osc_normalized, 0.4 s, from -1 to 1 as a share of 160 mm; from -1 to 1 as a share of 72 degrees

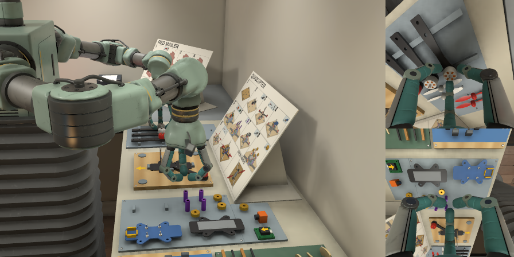R 451 -295 128, 0 0 -100, -87 49 0, 14, tips 0 -16 133, 13 7 132, -12 7 133. L 423 305 33, 0 0 -100, -1 100 0, 35, tips 0 25 146, 22 -13 146, -22 -13 146. Base. Camera 364 -1097 572, 12 92 -37, 99 -12 2

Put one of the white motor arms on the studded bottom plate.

[0.000, 0.000, 0.000, 0.000, 0.000, 0.000, 0.81, 0.000, 0.000, 0.000, 0.000, 0.000, 0.000, 0.000, 0.000, 0.000, 0.000, 0.000, 0.000, 0.000, 0.000, 0.000, 0.87, 0.000, -0.056, 0.001, -0.051, 0.028, 0.001, 0.047, 0.031, 0.001, 0.000, 0.000, 0.000]
